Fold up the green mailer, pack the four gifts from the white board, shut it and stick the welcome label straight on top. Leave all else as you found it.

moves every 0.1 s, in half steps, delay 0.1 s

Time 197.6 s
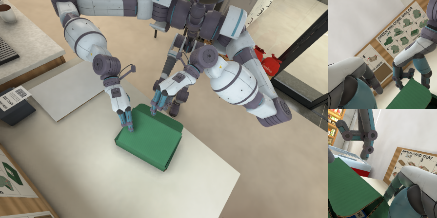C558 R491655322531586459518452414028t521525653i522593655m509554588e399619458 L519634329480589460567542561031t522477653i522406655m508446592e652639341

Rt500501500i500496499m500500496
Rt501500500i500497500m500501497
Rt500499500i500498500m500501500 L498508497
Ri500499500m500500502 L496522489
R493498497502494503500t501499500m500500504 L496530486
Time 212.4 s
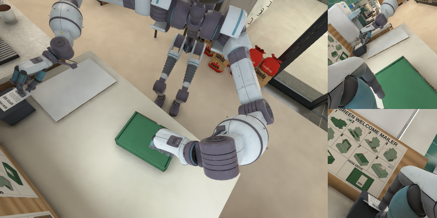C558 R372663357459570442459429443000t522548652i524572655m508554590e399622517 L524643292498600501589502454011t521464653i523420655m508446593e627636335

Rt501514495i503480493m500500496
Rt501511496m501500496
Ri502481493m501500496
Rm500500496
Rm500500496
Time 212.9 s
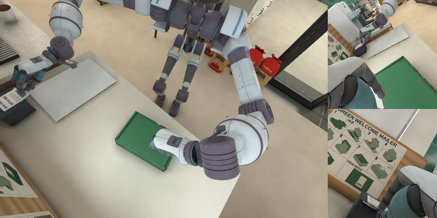C558 R372662357459570442459429443000t522551651i524572655m509554584e399622517 L524643292498600501589502454011t521464653i523420655m508446593e627636335

Rm500500496
hold
Rm500501498
hold
hold
Ri503481493m500501499
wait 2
R500494500
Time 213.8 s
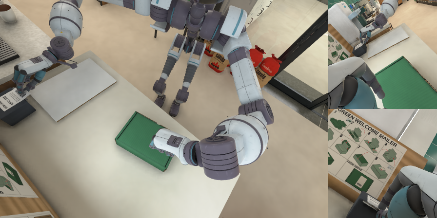C558 R372662357459570442460428443000t522551651i524572655m509556579e399622517 L524643292498600501589502454011t521464653i523420655m508446593e627636335

R500482500
R501470502t501509497i503480492
R504462502
R502450503t501510497i503486495
R499442503
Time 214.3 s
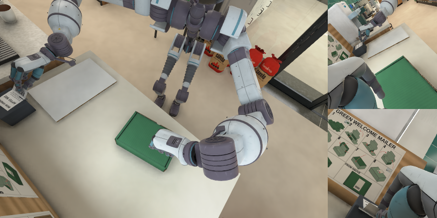C558 R372656357459571442459429442000t522551651i525566653m509556579e399621518 L524643292498600501589502454011t521464653i523420655m508446593e627636335

R500438500
R499436498t501512496i501486494
R499434498
R500438500
R502462499
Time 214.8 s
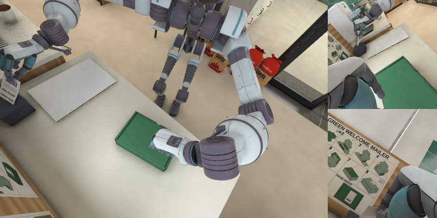C558 R372639357459571442459429442000t521551652i525566654m509556579e399620519 L524643292498600501589502454011t521464653i523420655m508446593e627636335

hold
R500502500
hold
R506500499
R545498489496500500500
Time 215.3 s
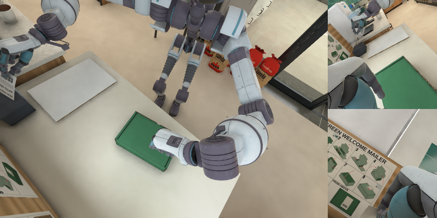C558 R372636357459571442459429442000t521551652i525566654m509556579e399620519 L524643292498600501589502454011t521464653i523420655m508446593e627636335

R585498479492500502500
R609500472490500503500
R611498471491500501500t503512496
R609500472491500501500e487498447
R607500473489500502500
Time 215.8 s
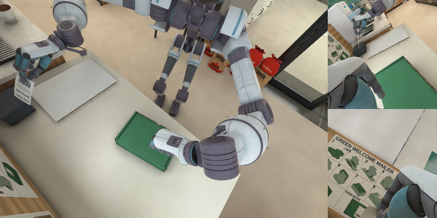C558 R395635351459566437460425448000t521551652i525566654m509556579e397620510 L524643292498600501589502454011t521464653i523420655m508446593e627636335

R609498472490500503500
R609500472492500502500
R609498472491500501500e492500416
R609500472491498501500
R609498472492498502500
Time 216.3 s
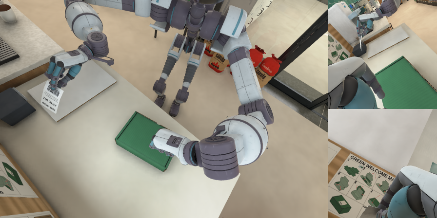C558 R424635345458559431461420455000t522551652i525566654m509556579e395621490 L524643292498600501589502454011t521464653i523420655m508446593e627636335

R609500472492500502500e504512393
R609500472489500502500e510508384
R609502472489500502500e517512380
R608502470492500502500e524514376
R606502471492500502500e534514373 L501498502
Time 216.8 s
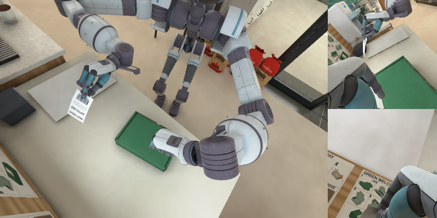C558 R453634338458552426462416462000t522551652i525566654m509556579e399624460 L524643292498600501589502454011t521464653i523420655m508446593e627636335

R604502471490500503500e538518377
R602504472490500503500e545520380
R596508470491500501500e552520385 L500500500
R594512470491500501500e557522392
R591514469489500502500e561526399
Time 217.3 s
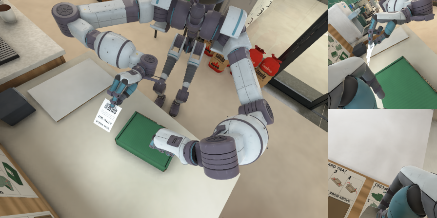C558 R477635331457546422464412468000t522551652i525566654m509556579e408628435 L524643292498600501589502454011t521464653i523420655m508446593e627636335

R589516470490500503500e564524404
R588518468490500503500e567544413
R587518467489500502500e571580427
R587520467489500502500e575610442
R580520471492500502500e574614456
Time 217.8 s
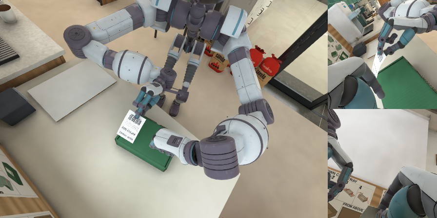C558 R503639322457538418465409477000t522551652i525566654m509556579e429645409 L525643292498600501589502454011t521464653i523420655m508446593e627636335

R550512482494498501500e548574479
R518504494t504512496i502487495
L499498503
hold
hold
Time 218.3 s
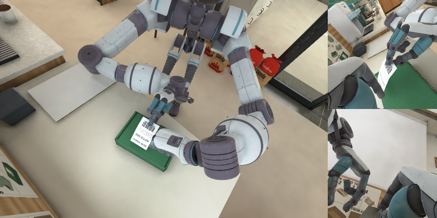C558 R511641319457534417465408480000t522551652i525566654m509556579e435655406 L524643293498600501589502454011t521464653i523420655m508446593e627636335

hold
R499500498 L502502499
L502502499
hold
hold
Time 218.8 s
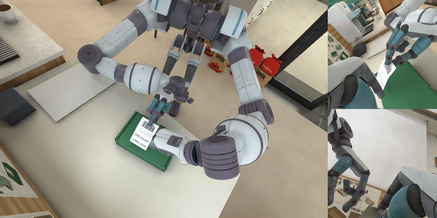C558 R511641319457534417466408480000t522551652i525566654m509556579e435655406 L525643292498600501589502454011t521464653i523420655m508446593e627637335

R502514496503502498500e509528504 L470506516
R503528493507502496500e515552510 L441514533
R502532496509500495500e514556512 L425520542
R502528503507500496500e510546513 L429520540
R505526509507500496500e512550516 L440522536
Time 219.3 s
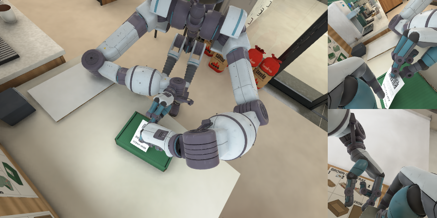C558 R511645318457539419463410476000t522551652i525566654m509556579e438664408 L511647300498600501589502454011t521464653i523420655m508446593e620639335

R511538514509498495500e521566523 L452528529
R498498497500500500500 L517494485500500500500
hold
R498500497
hold
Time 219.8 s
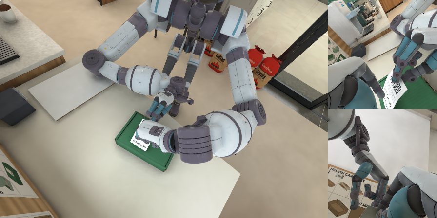C558 R512645318457539419463410476000t522551652i525566654m509556579e438664408 L511646300498600501589502454011t521464653i523419655m508446593e619639335

hold
R496504498e498490497
Re496478493
Rt503511496i502488495e495472491 L499502498
Rt504511496e496476493
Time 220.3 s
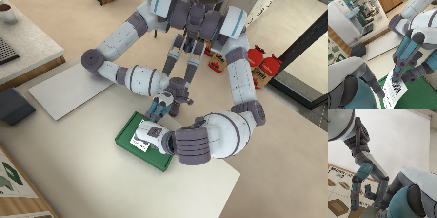C558 R511645318457539419463410476000t522551652i525566654m509556579e437661407 L510647300499600501589502454011t521464653i523419655m508446593e619639335

hold
Rt504510495
Ri503489495
Rt504509495
Rt504510496i502490496
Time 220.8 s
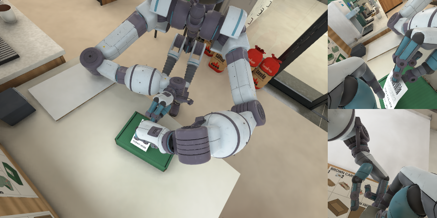C558 R511645318457540419463410476000t523550651i527565653m509556579e437659407 L511647300498600501589502454011t521464653i523419655m508446593e619639335

R499500498t503511497i501489496 L499500498 B499500500
R499500494 L497500495 B497500500
R497500490 L497500490 B495500500
R496500489i501487495 L496498489 B493500500
R495500487t503511496 L495498487 B492500500
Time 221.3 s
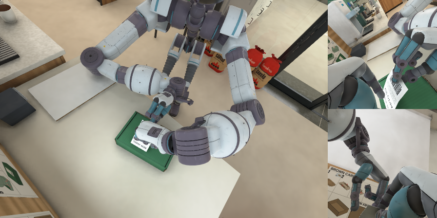C558 R511645318457540419463410476000t523551651i526566654m509556579e437660408 L511647300498600501589502454011t521464653i523419655m508446593e618638337

R492500484 L492500484 B490500500
R492500479 L492500479 B489500500
R491500477e499492498 L491500477 B488500500
R493500476e498490497 L490498476 B487500500
R491500473e499494498 L491500473 B486500500
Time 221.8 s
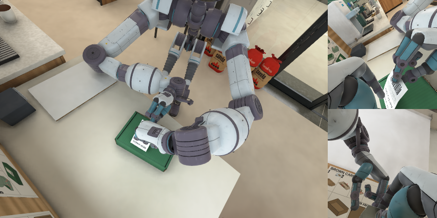C558 R511645318457540419463410476000t523551651i526565654m509556579e439658414 L510647300498600501589502454011t521464653i523419655m508446593e616636342

R491500473e499498498 L491502473 B485500500
R488500472e499496498 L490500471 B484500500
R490500471t504512496e501496497 L489500469 B483500500
R489498469e501496497 L487498470 B483500500
R489500469e501496497 L489500469 B483500500
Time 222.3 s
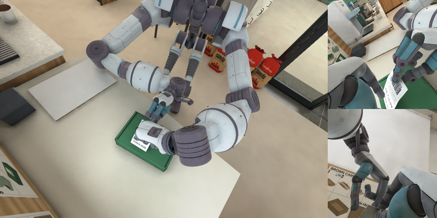C558 R511645318457540419463410476000t523551651i526566654m509556579e442657421 L510647300498600501589502454011t521464653i523419655m508446593e611632350

R488500468e501496497 L488500468 B483500500
R489500469e502496496 L488500468 B483500500
R490500471e502496496 L489500469 B484500500
R490500471e502496496 L490500471 B484500500
R490500471e502496496 L490500471 B485500500
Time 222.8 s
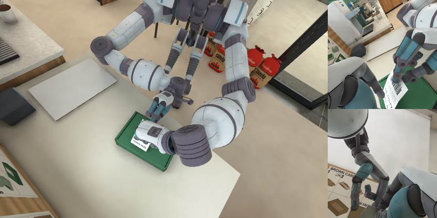C558 R511645318457540419463410476000t523551651i526566654m509556579e446656428 L511647300498600501589502454011t521464653i523419655m508446593e606627358

R491500473e502496496 L489502474 B486500500
R490500476e502496496 L490500476 B487500500
R491500477 L491500477 B487500500
R492500479 L492500479 B488500500
R492500484 L494500482 B490500500
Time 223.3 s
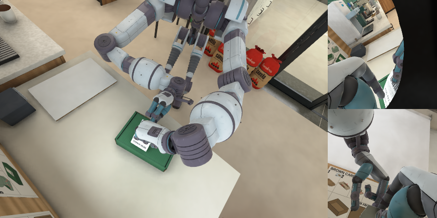C558 R511645318457540419463410476000t523551651i526566654m509556579e449656433 L511647300498600501589502454011t521464653i523419655m508446593e599621366

R495500487 L494500485 B492500500
R495502487 L495500487 B494500500
R496500489 L497502490 B495500500
R499500494 L499500494
R501500497 L500500496 B498500500
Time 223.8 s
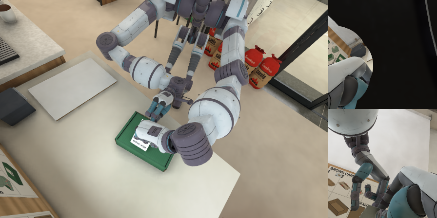C558 R511645318457540419463410476000t523551651i526566654m509556579e451656436 L511647301498600501589502454011t521464653i523419655m508446593e595618371

hold
hold
hold
hold
hold
Re494470494
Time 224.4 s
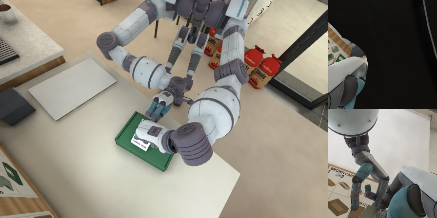C558 R511645318457540419463410476000t523551651i526566654m509556579e451656436 L511647300498600501589502454011t521464653i523419655m508446593e595618371

Re492444486
Re492436486
Re495440487
Re496438486
Re499440487
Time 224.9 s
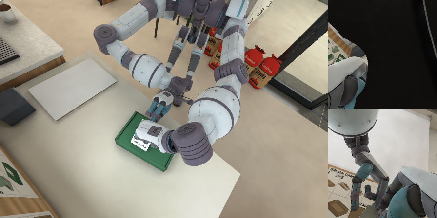C558 R511645318457539419463410476000t523551651i526566654m509556579e449641433 L511647300499600501589502454011t521464653i523419655m508446593e595618371

Re499448491
R500498500
hold
hold
hold
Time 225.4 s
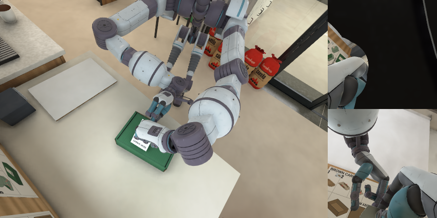C558 R511645318457540419463410476000t523551651i526566654m509556579e449634431 L511647300498600501589502454011t521464653i523419655m508446593e595618371

hold
R503506501502500499500 L490504503500492500500
R505514501503500498500 L482508509500484500500
R507522508505500497500e502506499 L475518513500482500500
R507526512507500496500e500504500 L475522513501482502500
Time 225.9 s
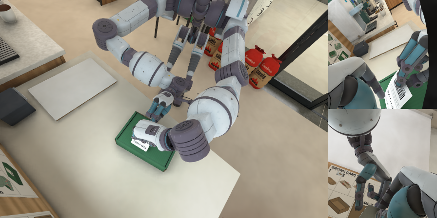C558 R512648319458542420462411474000t523551651i526566654m509556579e449635431 L507649302499600501592501462011t521464653i523419655m508446593e598622370

R508530514507500496500e500508500 L478528513501486502500
R508530514509500495500 L486532511500490500500
R508528514510500497500 L494536506500494500500
R504524511510500497500 L499534503
R503514505 L500522500
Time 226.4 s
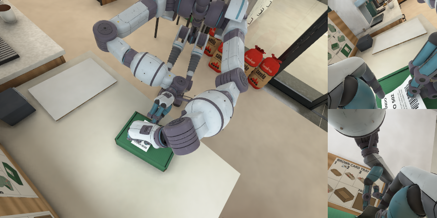C558 R514656323459549423459415467000t523551651i526566654m509556579e449638432 L504657304499600501595501470011t521464653i523419655m508446593e602630370

R501504502
L500500500
Rt505512496
hold
hold
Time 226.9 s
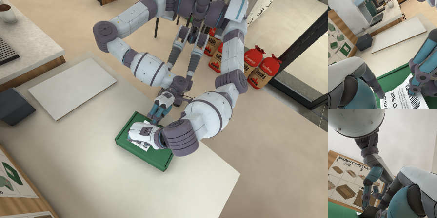C558 R514656323459550424458415467000t523551652i526566654m509556579e449639432 L504658304499600501595502469011t521464653i523419655m508446593e602630370

L499500503
R501498502
hold
hold
hold
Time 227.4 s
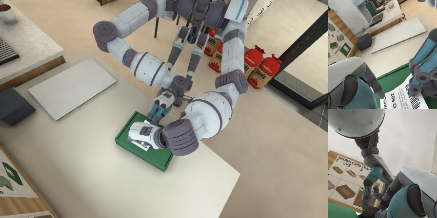C558 R514656323459550423458415467000t523551652i526566654m509556579e449639432 L504658304499600501595502469011t521464653i523419655m508446593e602631370

R498500501 L498508501
R497500502500498500500 L497516499500498500500
L499520498
L500518500
hold
Lt501501501
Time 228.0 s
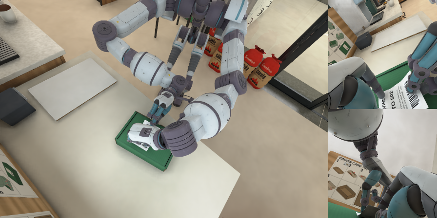C558 R514656323460550423459415466000t523551652i526566654m509556579e449639433 L504661304499600501595501470011t520464653i523420655m508446593e603633370

hold
hold
Rt503506498i501493497
Rt499500500i500499500
Rt500499500i500501500 Lt502502500
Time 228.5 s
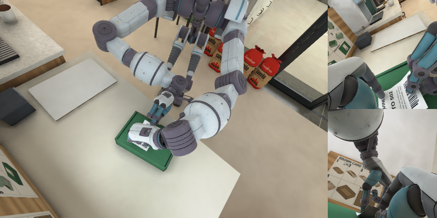C558 R514656323460550423459415466000t523550652i526566654m509556579e449639433 L504661304499600501595501470011t520464653i523420655m508446593e602632370

hold
Rt500499500i500501500
Rt500499500i500501500 Lt503502501
Rt500496500i499504500 Lt502501500
Lt501496499i500503499m500500498
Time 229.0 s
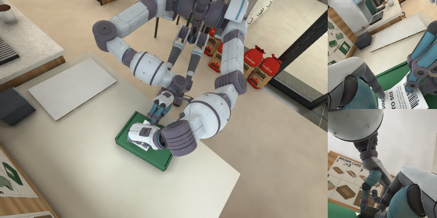C558 R514656323460550423459415466000t523547652i525568654m509556579e448639433 L504661304499600501595501470011t521464653i523420654m508446593e602632370

Rt500496500i500502500 Lt502492498i501508498m500501496
Lt502489498i502510498
Lt502488497i502510497m500500496
Lt500506502i499492502m500500503
Rt501501500 Lt499511503m500500503
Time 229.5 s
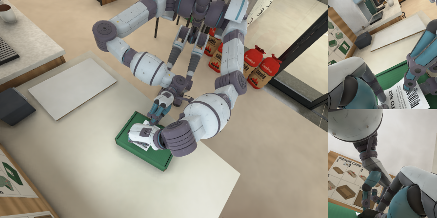C558 R514656323460550423459415466000t523544652i525570654m509556579e448639433 L504661304499600501595501470000t522455651i525429652m509446589e603633370

Lt499514504m500500503
Lt499512502i499494501m500499502
L501508497t499510502i499496501
Rt500501499 Li499497501
R501504497 Lt499508502
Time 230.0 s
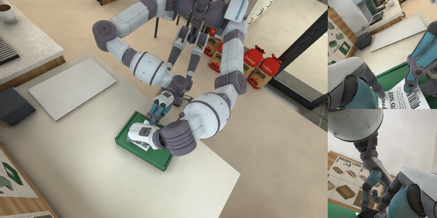C558 R514656323460550423459415466000t524545652i525570654m509556579e448639433 L503661305499600501595501470013t522465653i523418655m509445593e602633370

Lt499507501
Rt500501500 Li499500500
hold
hold
R499500498t500498501i499503500m500499502 Lt499505500i500501499
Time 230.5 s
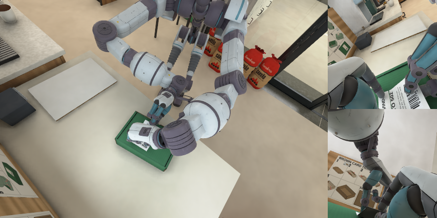C558 R514656323460550423459415466000t523546651i525570654m509556579e449639433 L503661305499600501595501470015t521466654i523417655m509445593e602633370

R499498498t499494501i499506500m500499507
Rt499492502i499506501m500500507 Lt499504500i500502499
R501500497t498492502i499504501m500497506 Li500501500
Rt499493502i499502501m500500507
Rt499495501m499500506 Lt499503501
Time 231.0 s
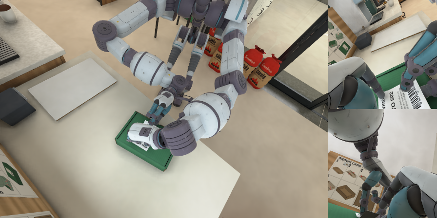C558 R514656323460550423459415466008t521537654i524577655m509553588e449639432 L504661305499600501595501470014t521466653i523419655m509445593e602633370

hold
Rt500499500
Rt501501499m500500501 Lt499502501
Rt501502499
R501500502500498500500t501503499
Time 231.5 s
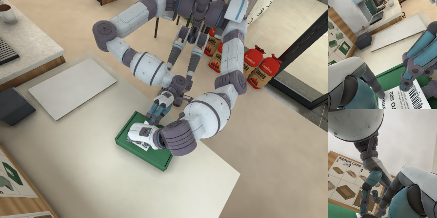C558 R514656323460550423459415466011t521534654i524577655m508554592e449639432 L504661305499600501595501470013t522466653i523419655m509445593e602632370

R508496514504492502500t501503499e487486510 L501508497
R515490529508488505500t501504499e479476515 L501506497
R519484540511484507500e473472521 Lt498502500
R518488543515480510500t500505499e465468528 Lt497501500
R509488539521470515500t499506499e447456548 Lt496501500
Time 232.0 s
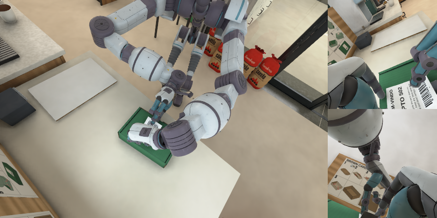C558 R517655330466554423468416456011t522535654i524577655m508554593e443633437 L504661304499600501596501470013t524466654i523419655m509445593e602632370

R500492535527460519500e432444569 Lt495501500
R490498529533454520500e429432580
R488502526534452522500e434430584 Lt496500500
R487502522534450522500e443428583
R488502519533450520500e455424576
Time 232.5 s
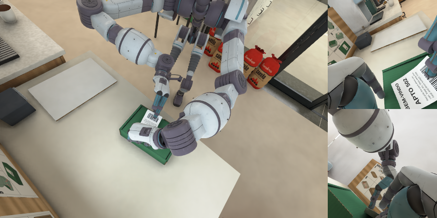C558 R517654337482568429507429430005t521540653i524577655m508554593e427617455 L504661305499600501596501470014t521466654i523419655m509445593e602632370

R489504521533452520500t500499501
R490504518534452522500 Lt497499499
R492508514536452521500e496396540
R492512510535452519500t500499500e512388523
R495520503531458517500e523408503 Lt498499500
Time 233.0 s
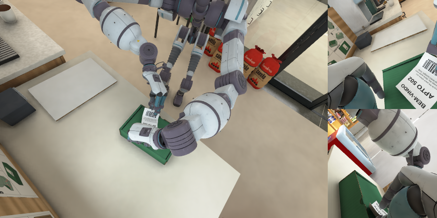C558 R515657342492584446550456425006t521539654i524577655m508554593e424594466 L504661304499600501595501470013t520465653i523419655m509445593e602632370

R496528498527464514500e531418489 Lt500499500
R499532494524468513500t501498500e545418473 Lt502495499i501505499m500500498
R498532492519476512500e548422471 Lt502491498i501509498m500501496
R497536488514482508500t504493502e547438470 Lt502491498i501509498
R496542486512486504500t505491503e549446466 Lt501496499i500503499m500500496
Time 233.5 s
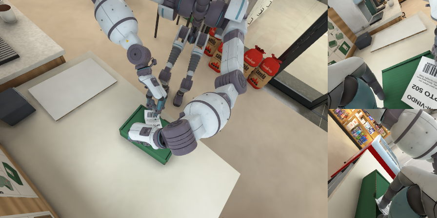C558 R515661343493591459573476436001t517544651i523577655m508554593e434573462 L504661305499600501595501470001t521458651i524427653m509446590e602633370

R491548482510488506500t506490503e542466465 Lt500507502i499492502m500500503
R490556480510488506500t507488503e523500468 Lm500500503
R486560473509492504500t507488503e499538470 L501510497m500500503
R482566466507496500500t506487504e485558474 L503510505m500500501
R482568469t504487504i500499500e486556476 L509512515
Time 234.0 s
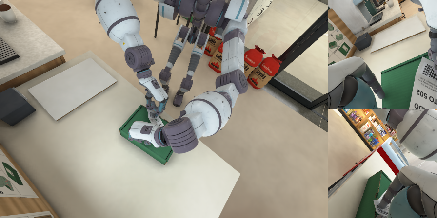C558 R515660341491593464579484440004t524542651i523577655m508554593e439569458 L505660307499600500595501470011t521464653i523419655m509446592e605634370

Rt499496502i501494498m500500499e490544480 L517514520m500500501
Rt498503500i502489497m500500496e494532485 L520514525
Rt498508498i503485495e499528482 L519514528
Rt498511498i503484495m500500496 L517514529
Rm500500496 L519512528e548516499
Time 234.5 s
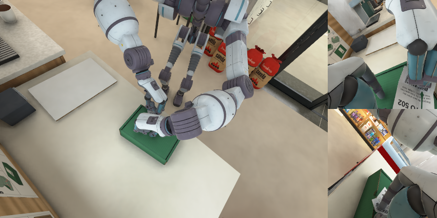C558 R514661341492593465579484440000t525543650i524574654m508554589e438571458 L510660317498600499595501470012t521465653i523419655m509446593e617641369

Ri503484494m500500496 L518514526
Rm500500496 L515514521
Ri502486495m500500496 L510512513
Rt499507499i502487496m500500496 L507510503
hold
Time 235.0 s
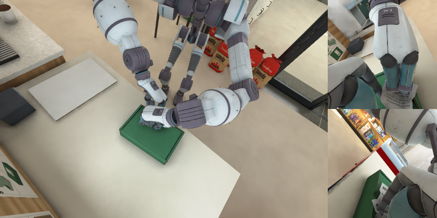C558 R515661340494593463579482441000t523545650i524572653m509554582e437572458 L514661325498600500595501470012t521465653i523419655m509446593e626644369

Rt500506499i502489496m500501497 L498512492
Rt500505500i501490497
Rt500504500i501491498m500501498
R488566484507500503500i502490497
Ri501491498
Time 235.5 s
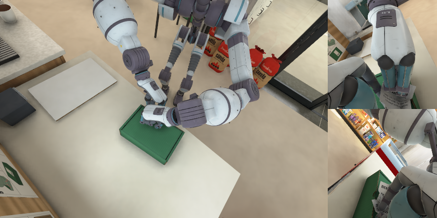C558 R515661340494592462579481442000t522545650i524571653m509556579e437573459 L514661325498600500595502470012t521465653i523419655m509446593e626645369

Rt500501500i501494498 L495512487
Rt500499501i500496499 L495514484
Rt500497502i500498500 L494516482
Rt500498502 L494518482
Rt500499501i500496499 L494518485
